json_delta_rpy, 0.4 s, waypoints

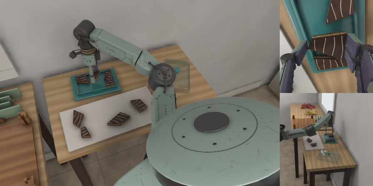R 808 -44 84, -1 1 -100, 86 -50 -2, 67. Base. Camera 62 224 888, 51 -37 -78, -58 -82 2

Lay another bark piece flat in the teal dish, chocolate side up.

{"arm": {"position": {"x": 30.4, "y": 3.3, "z": -17.1}, "rotation": {"roll": -0.3, "pitch": -0.8, "yaw": 12.8}, "grip": 0.54}, "base": {"forward": 0.1, "left": 0.1, "turn_left": 0.0}}
